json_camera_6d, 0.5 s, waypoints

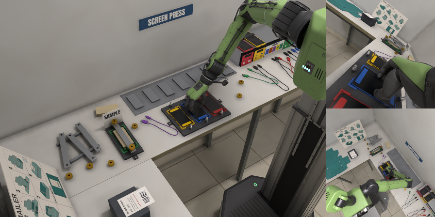R 158 -4 1565, 1 72 70, -86 36 -36, 34, tips 14 21 125, 24 70 125, 6 71 125, -10 40 66. Base. Camera 1128, -1 -71 -70
{"arm": {"position": [0.158, -0.004, 1.565], "rotation": [0.508, 0.596, -0.622, -0.861, 0.362, -0.357], "gripper": 0.034, "thumb": [0.014, 0.021, 0.125], "index": [0.024, 0.070, 0.125], "middle": [0.006, 0.071, 0.125], "ring": [-0.010, 0.040, 0.066]}, "base": [0.000, 0.000, 0.000]}

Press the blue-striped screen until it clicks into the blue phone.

{"arm": {"position": [0.159, 0.002, 1.572], "rotation": [0.503, 0.614, -0.608, -0.864, 0.353, -0.358], "gripper": 0.039, "thumb": [0.015, 0.021, 0.125], "index": [0.024, 0.074, 0.125], "middle": [0.007, 0.074, 0.125], "ring": [-0.010, 0.040, 0.066]}, "base": [0.000, 0.000, -0.001]}
